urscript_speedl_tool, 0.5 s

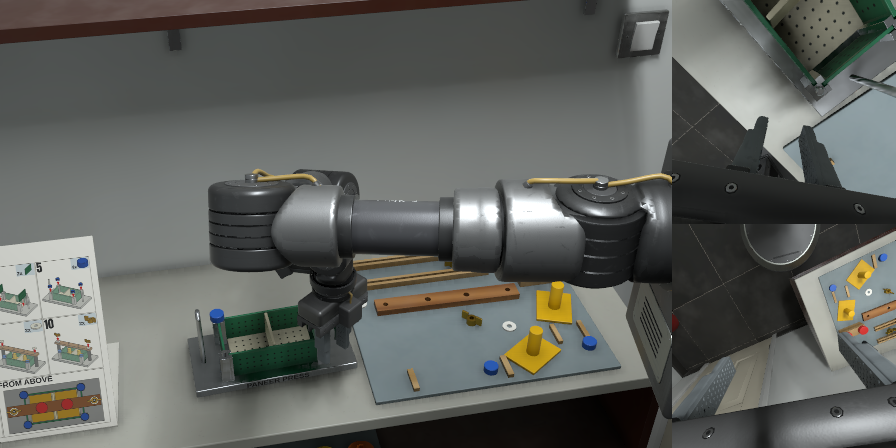R 604 615 1085, 0 100 0, -100 0 1, 110. L -12 974 1007, -1 100 1, 66 0 75, 34. Base. Camera 1066, 0 59 81, 100 1 0

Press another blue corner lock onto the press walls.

speedl(in_tool([0.000, 0.000, 0.000, 0.00, 0.00, 0.00]), a=5) # right
rq_move(0) # right
speedl(in_tool([-0.210, 0.170, 0.047, -0.01, 0.00, -0.75]), a=5) # left
rq_move(166) # left
set_base([0.000, 0.000, 0.000])
